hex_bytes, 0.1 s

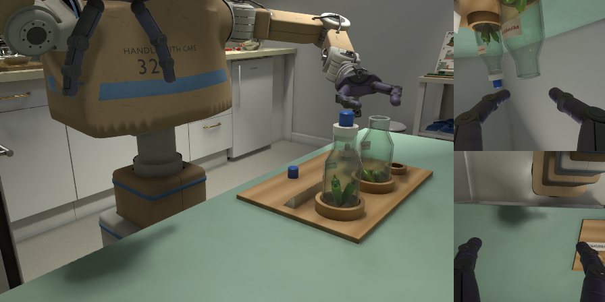R -136 57 499, 0 100 0, 69 0 73, 126, tips 0 -74 146, 0 74 147. L 274 133 690, -2 17 -99, 100 -9 -4, 53, tips 0 35 146, 0 -35 147. Base. Camera 302, -1 31 95, 100 2 0

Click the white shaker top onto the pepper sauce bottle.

8008008008008008000008008008008008008008237F07BB8418C686E940800800800800800800800800800
